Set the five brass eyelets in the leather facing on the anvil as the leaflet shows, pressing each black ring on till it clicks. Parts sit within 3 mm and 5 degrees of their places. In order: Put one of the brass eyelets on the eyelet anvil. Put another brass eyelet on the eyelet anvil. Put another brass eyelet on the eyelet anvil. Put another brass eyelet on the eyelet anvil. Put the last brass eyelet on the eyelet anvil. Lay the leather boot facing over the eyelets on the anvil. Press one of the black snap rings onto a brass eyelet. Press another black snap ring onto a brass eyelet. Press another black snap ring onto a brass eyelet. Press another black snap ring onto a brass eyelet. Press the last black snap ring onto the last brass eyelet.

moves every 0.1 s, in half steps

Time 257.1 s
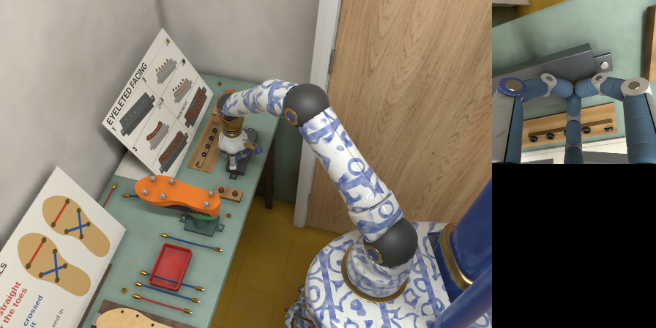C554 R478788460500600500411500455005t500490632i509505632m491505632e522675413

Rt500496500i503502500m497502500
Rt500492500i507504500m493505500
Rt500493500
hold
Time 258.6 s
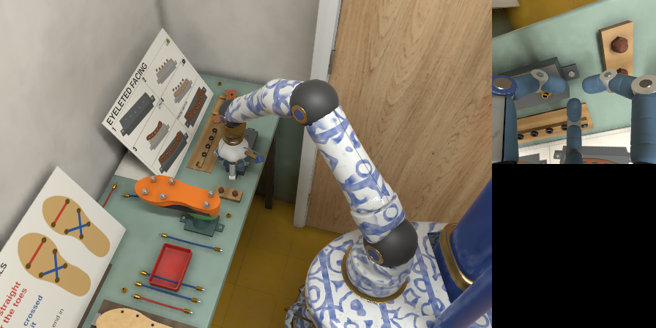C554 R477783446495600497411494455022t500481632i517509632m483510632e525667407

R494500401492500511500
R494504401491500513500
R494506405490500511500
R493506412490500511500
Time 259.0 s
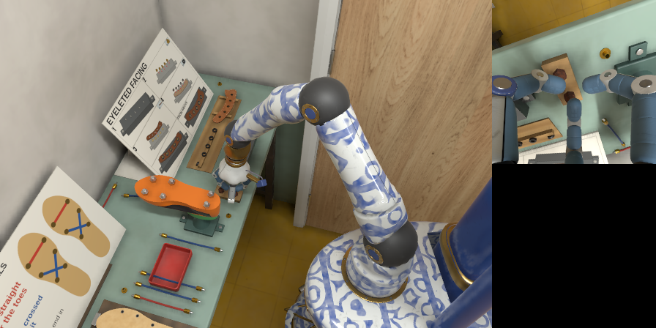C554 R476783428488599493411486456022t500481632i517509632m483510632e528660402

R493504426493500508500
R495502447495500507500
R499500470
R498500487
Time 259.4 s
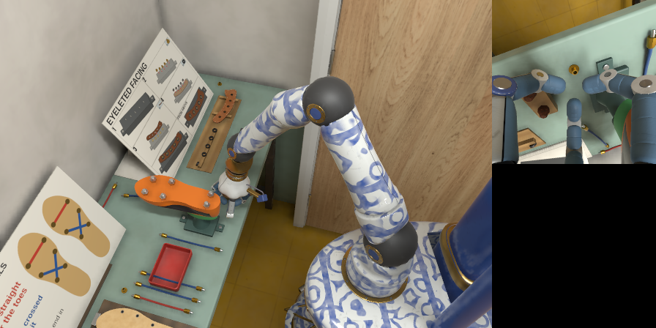C554 R475784416483598489412480457022t500481632i517509632m483510632e530658400

hold
R500500500
hold
R500512500
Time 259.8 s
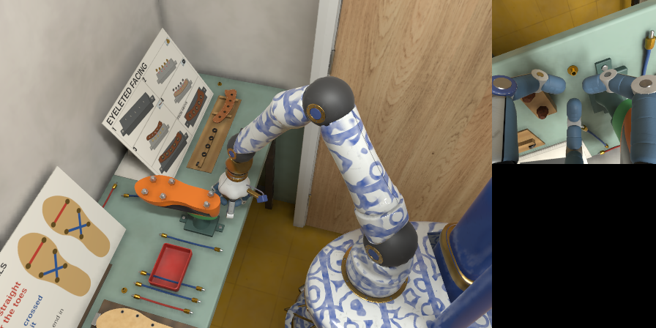C554 R475784416483598489412479457022t500481632i517509632m483510632e530658400

R496534497
R494546496
R494544496
R496530497
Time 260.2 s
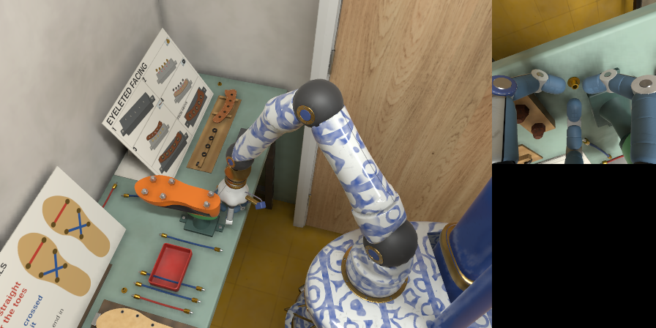C554 R474793415483598489412480457022t500481632i517509632m483510632e526663403

R499514498
hold
R500500500
hold
Rt500505500i496498500m504497500
hold
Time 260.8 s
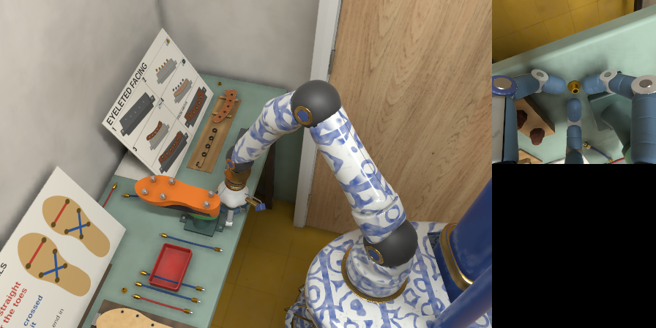C554 R474794415483598489412480457021t500482632i516509632m484510632e525664404

Rt500505500i496498500
Rt500504500i496498500m504498500
Rt500504500i496498500m504498500
Rt500504500i496498500m504498500
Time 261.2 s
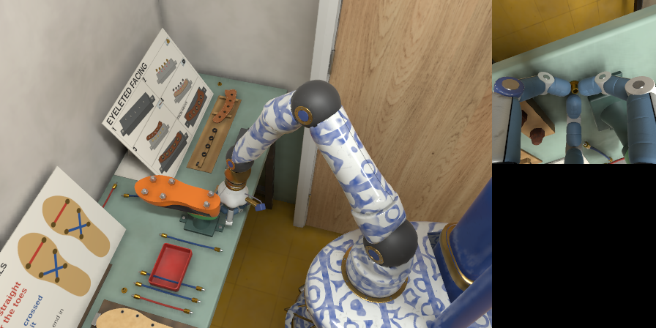C554 R474794415483598489412480457010t500488632i512507633m489506633e525664404

Rt500504500i496498500m504498500
Rt500504500i496497500m504498500
Rt500504500i496497500m504498500
Rt500505500i500500499m500500499
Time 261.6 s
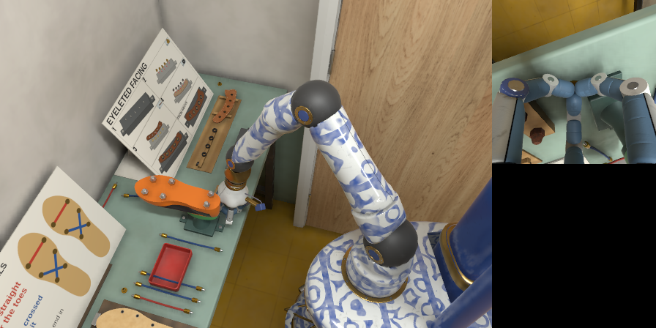C554 R474794415483598489412480457003t500492633i509505633m492505633e525664404

R502492504t500501498i497499497m503498497
R507474510t500503497i494497495m506497495
R513458527501500497500m507496495
R522452550504500494500t500504498i493496496
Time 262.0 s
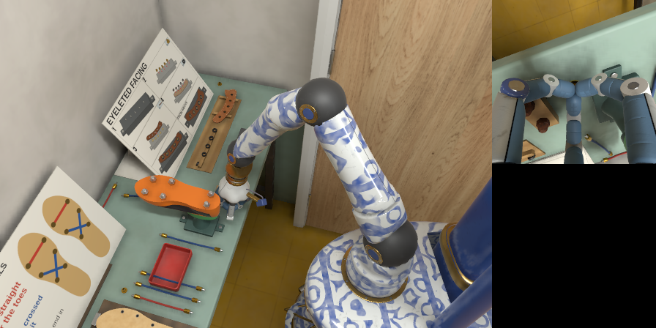C554 R475789418483598489412480457002t500492632i509505633m491505633e528661402

R519458573506500490500
R512468590506498490500t500504497
R505482598506496490500
R499492600506494490500
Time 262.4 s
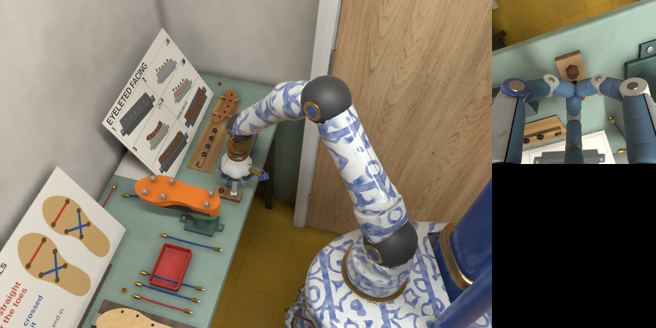C554 R478782435490599493412487455002t500492633i509505633m491505633e529661404

R497496599508494489500
R497496601509494491500
R499492596507494492500
R503488590505496493500
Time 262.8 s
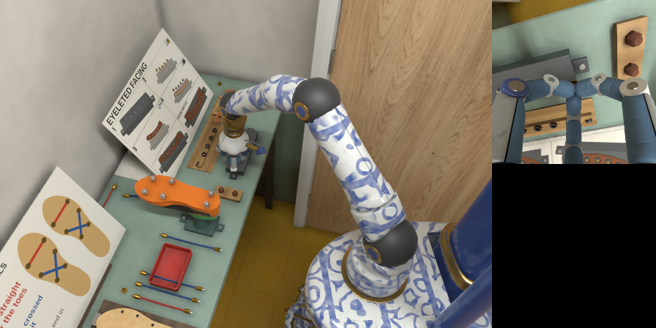C554 R478781456497600497413495450002t500492633i509505633m491505633e526670411

R504488573506496495500
R504488554505498496500
R503492530504498498500
R502496513
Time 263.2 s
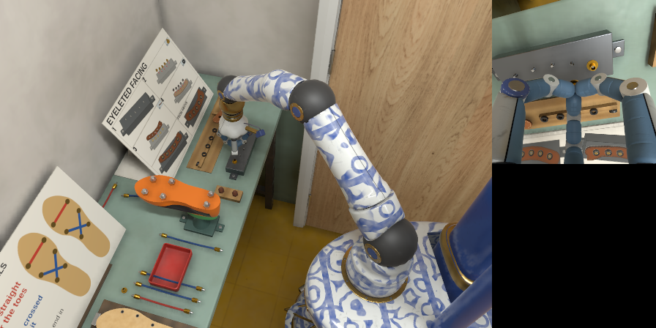C554 R478779467500600499414500448002t500492633i509505633m491505633e525675415

hold
hold
hold
R509512496
R517528490
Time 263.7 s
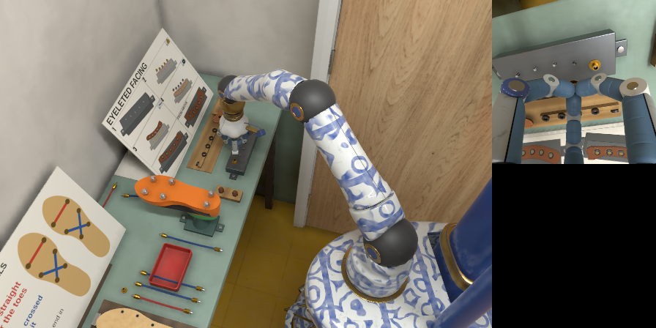C554 R479779467500600500414500448002t500492633i509505633m491505633e525674415

R517534490
R512532492
R505526497i493496495m507498497
R502520499
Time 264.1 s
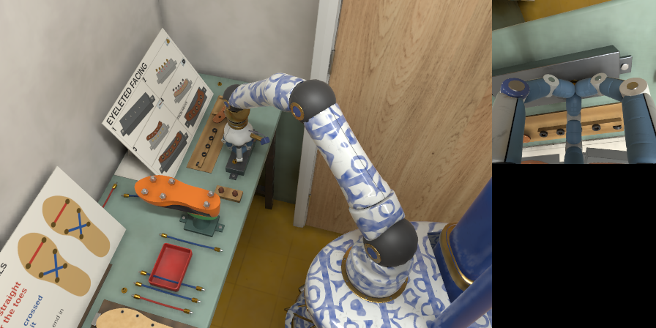C554 R482786466500600500414500448002t500492633i509505633m492505633e525676416

R500510500
hold
hold
Rt500502499i496498498m503498498
Rt500501500i499500500m500499500
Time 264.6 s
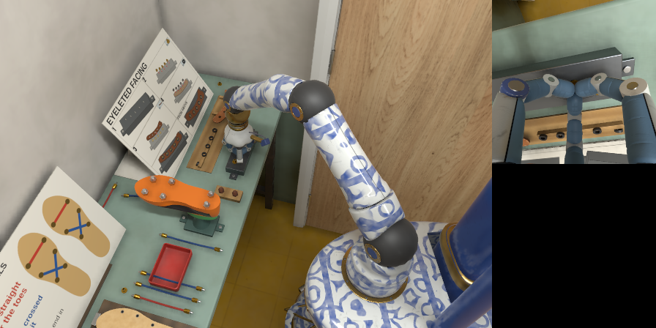C554 R482787466500600500414500448002t500492633i508505633m492505633e525676416

Rt500499500i501500500m499500500
Rt500498500i502501500m498501500
Rt500497500i503502500m497502500
Rt500496500i503502500m497502500
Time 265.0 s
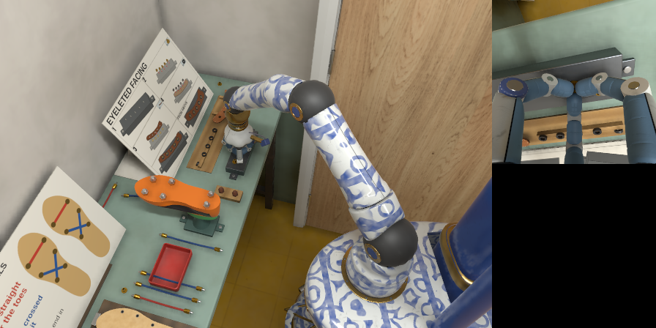C554 R482787466500600500414500448006t500490633i510506633m491506633e525676416

Rt500491500i507504500m493504500
Rm493504500
Rt500494500
Rm497501500
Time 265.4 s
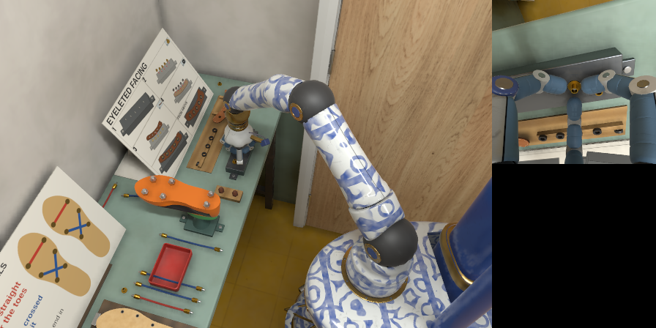C554 R482787466500600500414500448021t500482633i516509633m484510633e525676416

hold
Rm500500499
Ri500500499
R500498500
R498486496
R494466492505500502500
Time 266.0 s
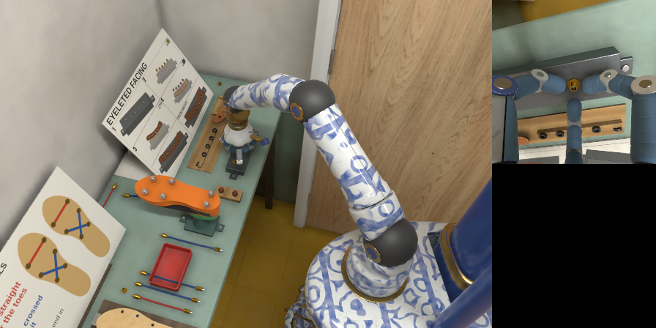C554 R481786466499600500414500448022t500481633i516509632m483510632e525676416

R483444479512498507500
R468428462523498516500
R456420446530496521500
R453416438531494523500
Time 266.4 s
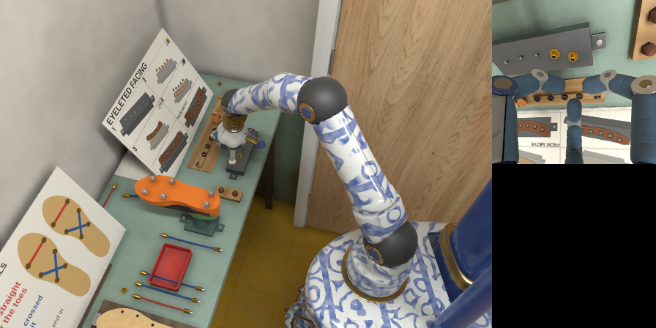C554 R476773459490598515415499447023t500481633i516509632m483510632e528662404

R450416437529494524500
R450418437527494525500
R451420435524492526500
R450420433521492525500
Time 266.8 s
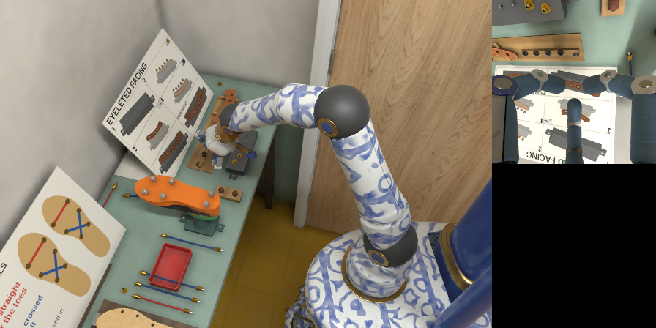C554 R465755447471590533418495443023t500481633i516509632m483510632e533649385

R449424431518490523500
R447428426513488523500
R448434425509486523500
R447440421503484521500
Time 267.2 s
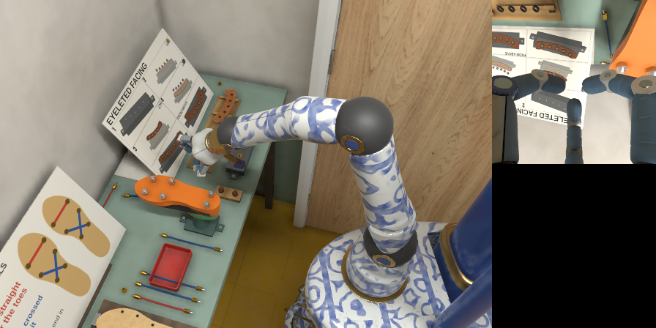C554 R452738430452579538426487434023t500481633i517509632m483510632e539643372

R443450414498482519500
R442466408492478515500
R442486408487476511500
R440504407484474508500
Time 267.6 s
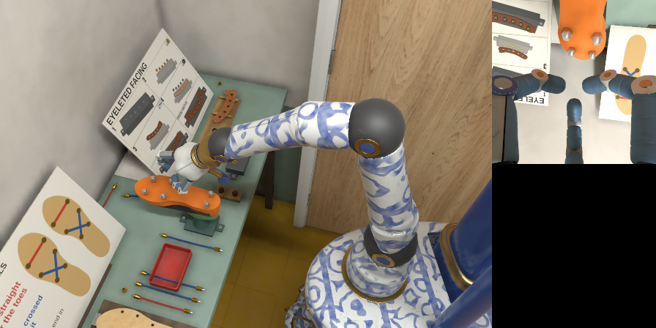C554 R442732413441576528436478426023t500481633i517509632m483510632e543642369

R438526408482476504500
R440542411482478500500
R442558417486480494500
R445566422488482488500
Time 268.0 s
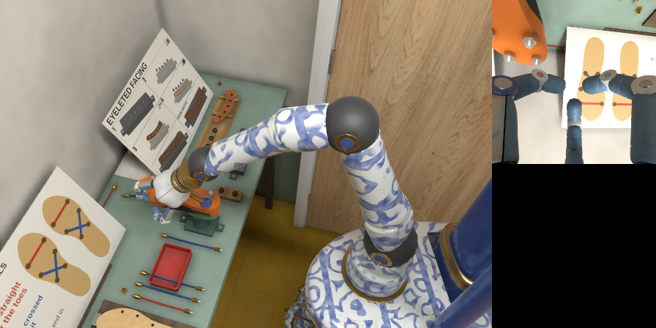C554 R428742392439579508449469420023t500481633i517509632m483510632e535646375

R445572427489484481500
R446576433489486477500
R446578437491488473500
R446582437497490470500
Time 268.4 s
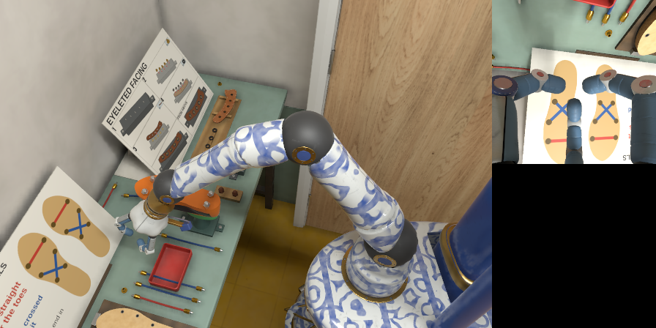C554 R417758378454589498451473417023t500481633i517509632m483510632e517656376

R444582438500492467500
R444582443498494463500
R444578449500494462500
R446574453501496464500
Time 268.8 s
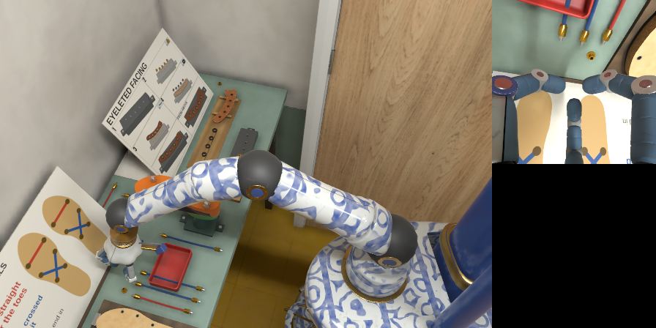C554 R408773367477597495450484415023t500481633i517509632m483510632e496677371

R455562457501496471500
R468546471501498479500
R481524484501500488500
R490508494500500496500
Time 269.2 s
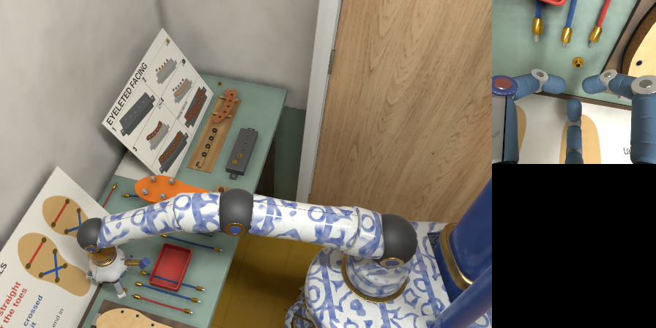C554 R401784360494600496450494414023t500481633i517509632m483510632e485701365

hold
hold
hold
hold
hold
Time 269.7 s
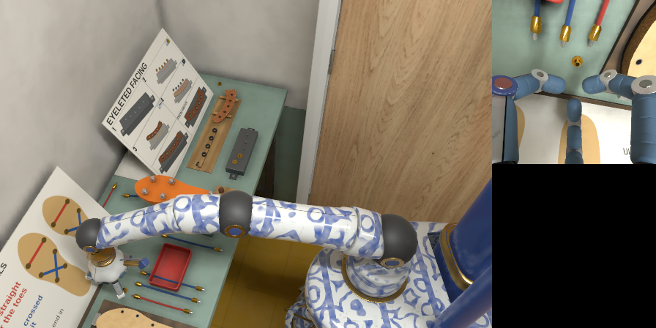C554 R401784360494600496450493414023t500481633i517509632m483510632e484702365

R501498502
hold
hold
hold
R505512497
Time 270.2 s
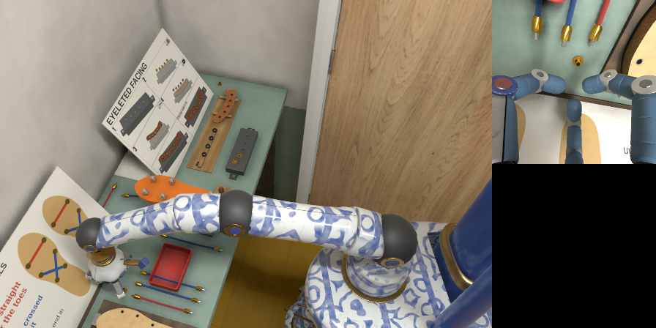C554 R401784360494600496450493414023t500481633i517509632m483510632e484702365

R513526494
R516536492
R514540493
R508534494
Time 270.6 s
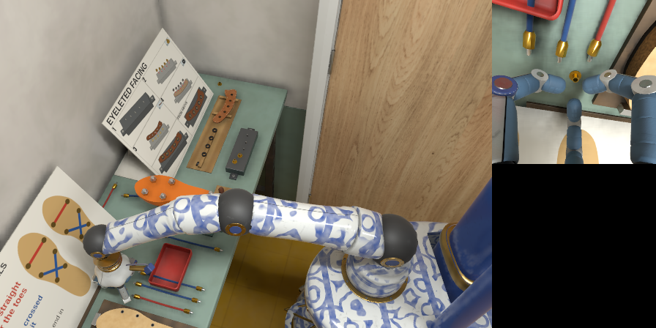C554 R404790359494600496450493414023t500481633i517509632m483510632e484701365

R503524496
R500512500
hold
R500500500
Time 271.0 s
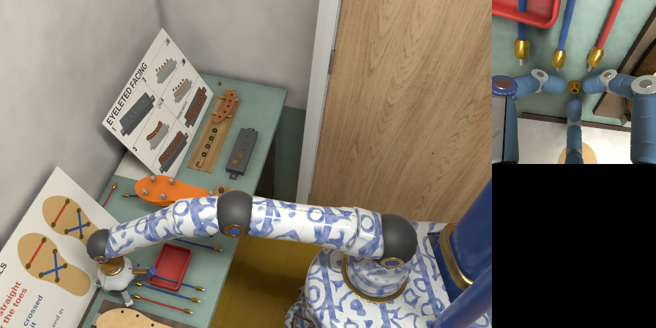C554 R404794358494600496450494414023t500481633i517509632m483510632e484702365

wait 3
Rt500505499i496498500m504497500
hold
Rt500505500i496498500
Rt500504500i496498500m504498500
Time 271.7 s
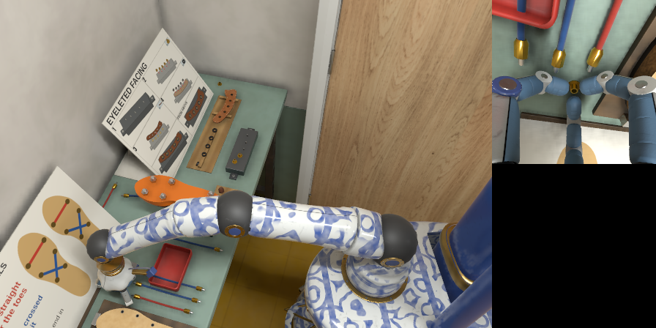C554 R404794358494600496450493414014t500485632i513508632m487508632e484702365

Ri496498500m504498500
Rt500504500i496498500m504498500
Rt500504500i496497500m504497500
Rt500504500i496497500m504497500
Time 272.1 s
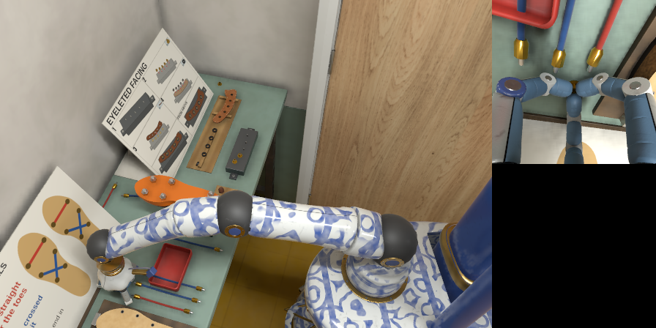C554 R404794358494600496450493414005t500490632i509506633m491505633e484702365

Rt500504500i496497500m504497500
Rt500500499i499499499m501500499
Rt500502497i496498496m504498496
Rt500503497
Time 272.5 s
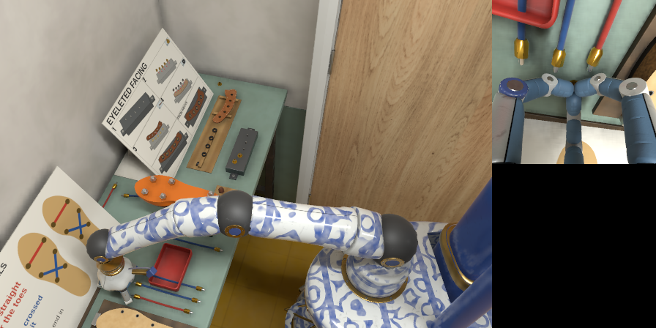C554 R404794358494600496450493414003t500491632i508504633m492505633e484702365

R504488503501500502500
R508466507500500504500t500504498i495497496m505497496
R519446516502502513500
R533434526503504525500
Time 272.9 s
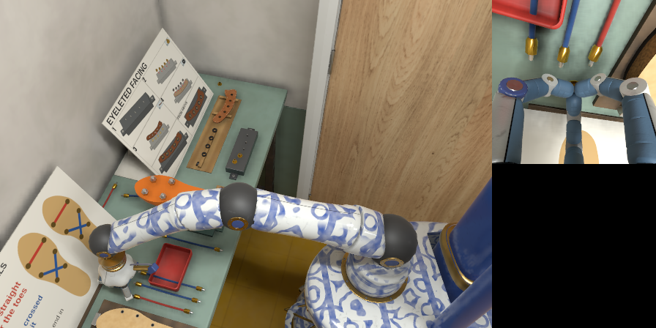C554 R406788360490599496450492414003t500491632i508505632m492505632e487693366

R544424537503504534500
R551418542504504536500
R552418544506506535500
R551416546507506534500
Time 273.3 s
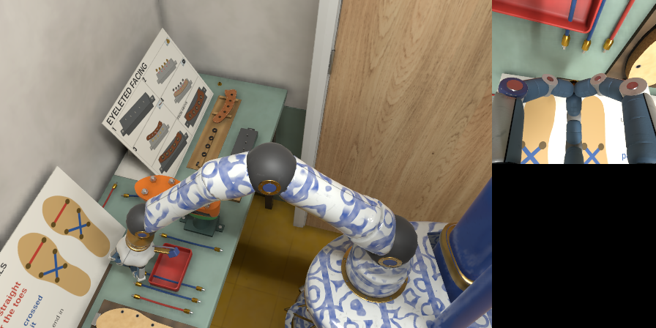C554 R414771369465593500450481415003t500491632i508504632m492505632e504666369

R551416551507506532500
R549416556508508530500
R547418557508508525500
R546420558509508523500
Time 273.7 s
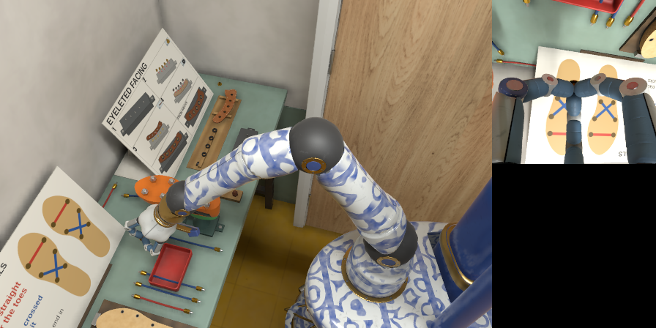C554 R424753380445583508450475417003t500491632i508504632m492505632e522651369

R545422565510510517500
R545428571511510513500
R544438579510510506500
R545448585508512503500
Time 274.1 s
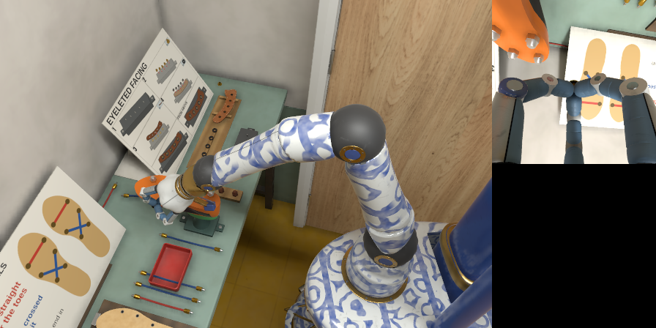C554 R433738395437576517448475419003t500491632i508504632m492505632e537644369

R545464589509512500500
R548480595509512496500
R549500598507512492500
R549516597506512490500
